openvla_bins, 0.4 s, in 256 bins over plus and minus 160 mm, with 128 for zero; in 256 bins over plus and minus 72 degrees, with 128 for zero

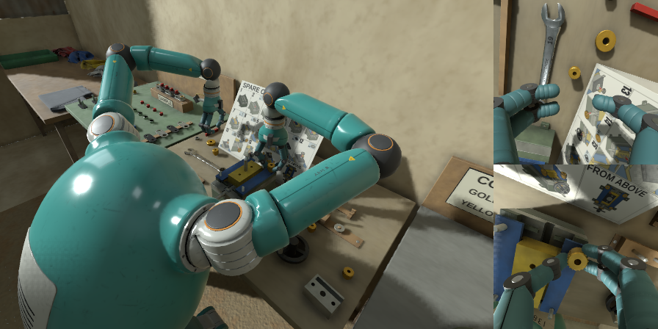R 78 2 814, -1 80 60, 94 21 -26, 15, tips 0 -16 145, 12 16 146, -12 16 146. L -128 -137 993, -2 79 61, 49 -53 70, 36, tips 0 28 130, 12 -26 131, -12 -26 130. Base. Camera 1453, 2 -79 -61

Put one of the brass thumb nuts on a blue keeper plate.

128 128 127 127 196 180 0 128 128 128 128 128 128 128 128 128 128 128 128 128 128 128 74 128 128 128 128 128 128 128 128 128 128 128 128
